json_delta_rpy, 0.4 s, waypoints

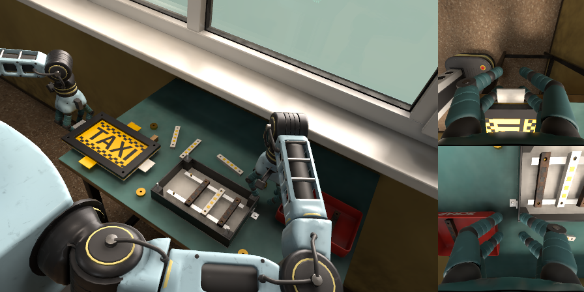R 479 -319 96, 0 -1 -100, 0 100 -1, 26, tips 19 -21 131, 19 21 131, -19 21 132, -19 -21 131. L 395 318 14, 0 0 -100, 100 2 0, 25, tips 19 20 131, 19 -20 131, -19 -21 131, -19 20 131. Base. Camera -11 -420 731, 62 32 -72, 55 -83 10

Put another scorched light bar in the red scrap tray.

{"right": {"position": {"x": -63.4, "y": 155.7, "z": -3.1}, "rotation": {"roll": 0.7, "pitch": 0.3, "yaw": 0.5}, "index": {"index_x": 0.0, "index_y": -0.7, "index_z": 0.0}, "middle": {"middle_x": 0.0, "middle_y": -0.1, "middle_z": 0.1}, "ring": {"ring_x": 0.0, "ring_y": 0.1, "ring_z": 0.1}}, "left": {"position": {"x": 0.0, "y": 0.3, "z": 0.5}, "thumb": {"thumb_x": 0.0, "thumb_y": 0.2, "thumb_z": 0.0}, "index": {"index_x": 0.0, "index_y": -0.3, "index_z": 0.1}, "middle": {"middle_x": 0.0, "middle_y": 5.6, "middle_z": -1.6}, "ring": {"ring_x": 0.0, "ring_y": -5.3, "ring_z": -1.5}}, "base": {"forward": 0.0, "left": -0.1, "turn_left": 0.0}}
